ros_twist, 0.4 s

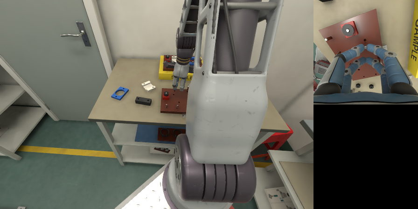R 641 -293 78, 0 -1 -100, 53 -85 1, 2, tips 18 -9 147, 18 9 147, -18 6 146, -18 -6 146. Base. Camera 287 141 543, 52 -42 -74, -63 -78 0

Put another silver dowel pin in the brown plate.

twist: {linear: {x: 0.003, y: 0.006, z: -0.031}, angular: {x: 0.00, y: 0.01, z: 0.00}}
gripper: {position: 0.000}
thumb: {thumb_x: 0.000, thumb_y: -0.007, thumb_z: 0.003}
index: {index_x: 0.000, index_y: 0.012, index_z: 0.005}
middle: {middle_x: 0.000, middle_y: 0.012, middle_z: 0.005}
ring: {ring_x: 0.000, ring_y: -0.012, ring_z: 0.005}
cmd_vel: {linear: {x: 0.000, y: 0.000}, angular: {z: 0.000}}
